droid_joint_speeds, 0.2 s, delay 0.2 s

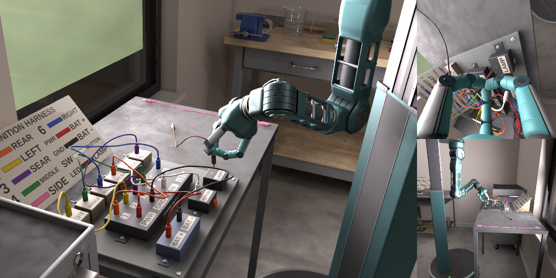R joints -32 -12 128 -63 -105 -83, 372 6 899, 45 -17 -88, -13 96 -25, 0, tips 0 -10 137, 5 3 136, -9 5 138. Torso joints 710. Base. Camera 494 888 1397, -11 -88 -46, -99 9 6

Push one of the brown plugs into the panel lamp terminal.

[0.00, 0.00, 0.00, 0.00, 0.00, 0.00, 1.00, 0.000, -0.010, 0.010, 0.010, 0.005, 0.015, -0.015, 0.005, 0.015, 0.000, 0.000, 0.000, 0.00]
